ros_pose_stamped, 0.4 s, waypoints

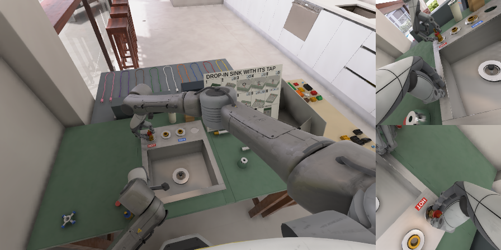R 657 71 895, 6 -41 -91, -14 90 -42, 21, tips 15 32 134, 26 66 135, 7 71 136, -11 45 62. L 411 104 870, 0 0 -100, -98 -22 0, 5, tips 17 -40 134, 25 -62 135, 6 -62 135, -11 -43 72. Base. Head -12 50. Camera 129 -15 1559, 63 -13 -77, -21 -98 0
right_pose: {position: {x: 0.6566, y: 0.0714, z: 0.8947}, orientation: {x: -0.073, y: 0.974, z: -0.213, w: 0.013}}
right_gripper: {position: 0.0207}
right_thumb: {thumb_x: 0.0154, thumb_y: 0.0316, thumb_z: 0.1343}
right_index: {index_x: 0.0262, index_y: 0.0657, index_z: 0.1346}
right_middle: {middle_x: 0.0072, middle_y: 0.0714, middle_z: 0.1359}
right_ring: {ring_x: -0.0111, ring_y: 0.0451, ring_z: 0.0618}
left_pose: {position: {x: 0.4111, y: 0.1042, z: 0.8699}, orientation: {x: 0.780, y: -0.625, z: 0.000, w: 0.001}}
left_gripper: {position: 0.0054}
left_thumb: {thumb_x: 0.0168, thumb_y: -0.0400, thumb_z: 0.1344}
left_index: {index_x: 0.0255, index_y: -0.0615, index_z: 0.1352}
left_middle: {middle_x: 0.0064, middle_y: -0.0617, middle_z: 0.1354}
left_ring: {ring_x: -0.0106, ring_y: -0.0434, ring_z: 0.0716}
base: {forward: 0.0000, left: 0.0000, turn_left: 0.000}
head: {pan: -0.210, tilt: 0.872}

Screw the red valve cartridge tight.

right_pose: {position: {x: 0.6592, y: 0.0698, z: 0.8938}, orientation: {x: 0.349, y: 0.911, z: -0.203, w: -0.077}}
right_gripper: {position: 0.0059}
right_thumb: {thumb_x: 0.0174, thumb_y: 0.0527, thumb_z: 0.1284}
right_index: {index_x: 0.0244, index_y: 0.0589, index_z: 0.1324}
right_middle: {middle_x: 0.0065, middle_y: 0.0574, middle_z: 0.1309}
right_ring: {ring_x: -0.0111, ring_y: 0.0456, ring_z: 0.0607}
left_pose: {position: {x: 0.4112, y: 0.1050, z: 0.8655}, orientation: {x: 0.780, y: -0.626, z: -0.001, w: -0.001}}
left_gripper: {position: 0.0071}
left_thumb: {thumb_x: 0.0168, thumb_y: -0.0386, thumb_z: 0.1350}
left_index: {index_x: 0.0255, index_y: -0.0617, index_z: 0.1352}
left_middle: {middle_x: 0.0064, middle_y: -0.0616, middle_z: 0.1353}
left_ring: {ring_x: -0.0106, ring_y: -0.0434, ring_z: 0.0718}
head: {pan: -0.212, tilt: 0.870}
